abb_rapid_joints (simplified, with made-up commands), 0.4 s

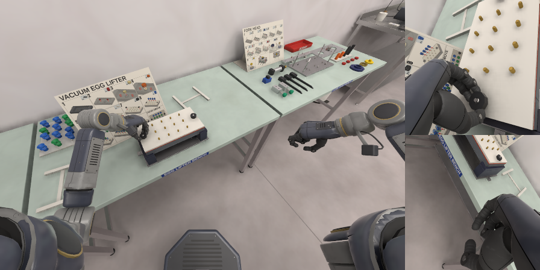R joints 85 75 -83 89 108 -79 -65, 421 -361 193, 1 0 -100, 42 91 1, 7, tips 17 30 107, 18 63 108, 7 43 74, -10 40 66, -21 39 59. L joints 53 36 -49 91 42 -78 -19, 539 276 121, 1 0 -100, -92 39 -1, 21, tips 16 -27 124, 24 -66 126, 6 -61 125, -10 -43 56, -22 -42 51. Torso joints 671. Base. Head 0 52. Camera 109 0 675, 61 0 -79, 0 -100 0
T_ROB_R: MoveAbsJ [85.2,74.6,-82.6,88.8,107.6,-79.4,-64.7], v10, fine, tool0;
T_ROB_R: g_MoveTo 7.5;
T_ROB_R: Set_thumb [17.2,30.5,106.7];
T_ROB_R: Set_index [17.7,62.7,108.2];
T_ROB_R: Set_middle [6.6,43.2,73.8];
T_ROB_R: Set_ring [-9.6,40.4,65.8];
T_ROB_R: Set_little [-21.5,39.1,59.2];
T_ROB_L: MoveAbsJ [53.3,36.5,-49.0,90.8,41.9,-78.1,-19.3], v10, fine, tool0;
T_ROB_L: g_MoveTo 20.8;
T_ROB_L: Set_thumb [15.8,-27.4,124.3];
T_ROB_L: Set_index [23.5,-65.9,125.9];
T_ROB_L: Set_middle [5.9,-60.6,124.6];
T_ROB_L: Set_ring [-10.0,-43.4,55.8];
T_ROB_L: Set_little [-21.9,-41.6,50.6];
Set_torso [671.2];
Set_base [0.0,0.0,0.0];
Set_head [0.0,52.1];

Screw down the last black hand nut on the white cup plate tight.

T_ROB_R: Set_thumb [17.3,30.4,106.7];
T_ROB_R: Set_index [17.7,62.9,107.9];
T_ROB_R: Set_middle [6.6,43.4,73.3];
T_ROB_R: Set_ring [-9.7,40.4,65.6];
T_ROB_R: Set_little [-21.4,39.3,59.4];
T_ROB_L: MoveAbsJ [53.2,36.5,-49.1,90.7,42.0,-78.4,-19.3], v10, fine, tool0;
T_ROB_L: g_MoveTo 34.1;
T_ROB_L: Set_thumb [16.2,-19.1,124.3];
T_ROB_L: Set_index [23.5,-74.0,125.9];
T_ROB_L: Set_middle [5.9,-71.5,124.9];
T_ROB_L: Set_ring [-10.1,-43.5,57.3];
T_ROB_L: Set_little [-21.2,-40.8,51.0];
Set_base [0.1,-0.1,0.0];
Set_head [-0.1,52.0];
